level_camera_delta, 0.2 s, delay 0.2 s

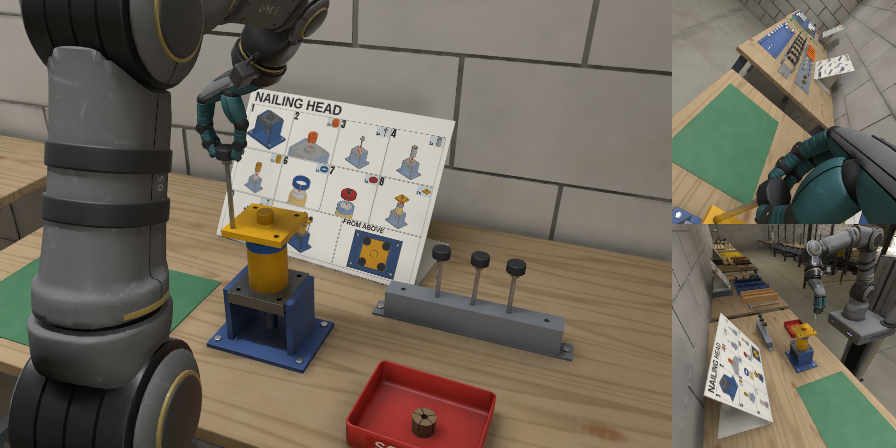R -140 290 746, 0 100 0, -82 0 57, 20, tips 13 22 104, 20 55 105, 5 55 105. Base. Camera 605, 0 47 88, 100 0 0

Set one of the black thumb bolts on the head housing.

R501541500500500500486t502518494i499490497m500492497 B500500500
